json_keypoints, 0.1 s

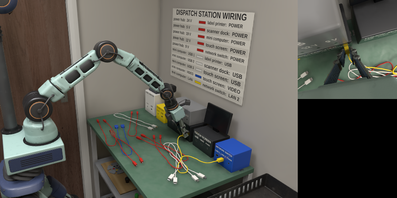R 725 -76 55, 42 -1 -91, -1 -100 0, 19. Base. Camera -63 -1112 730, 45 82 -35, 88 -48 1
{"arm": {"points": [674.2, -74.7, 163.9, 725.0, -56.3, 55.0, 724.6, -95.2, 55.1]}, "base": [0.0, 0.0, 0.000]}

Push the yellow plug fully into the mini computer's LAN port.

{"arm": {"points": [674.2, -74.6, 163.8, 724.9, -50.7, 54.8, 724.3, -100.4, 55.0]}}
